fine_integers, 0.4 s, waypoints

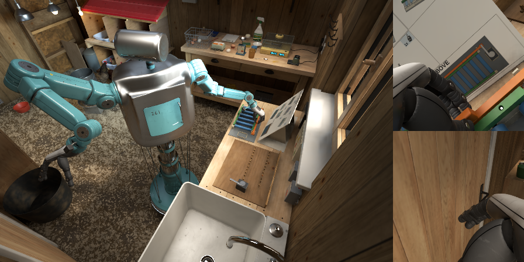R 352 -489 507, 50 -41 -76, -63 -78 0, 96, tips 15 -12 123, 21 106 124, 4 106 125. L 119 702 66, 0 3 -100, -79 -61 -2, 7, tips 15 -35 124, 24 -57 125, 6 -57 125. Base. Camera 919 -201 1139, -62 30 -72, 46 89 -2
35168,-48881,50713,25938,-9208,9484,9600,1501,-1201,12308,2122,10562,12426,403,10631,12533,11867,70159,6579,-27929,13713,220,684,1492,-3490,12389,2383,-5666,12526,591,-5683,12480,0,0,0

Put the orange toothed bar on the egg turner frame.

35168,-48881,50709,25939,-9208,9483,9600,1500,-1198,12309,2123,10560,12426,403,10630,12534,11845,70158,6596,-27927,13715,227,1348,1486,-3189,12431,2420,-5953,12535,605,-5968,12505,1,-1,0
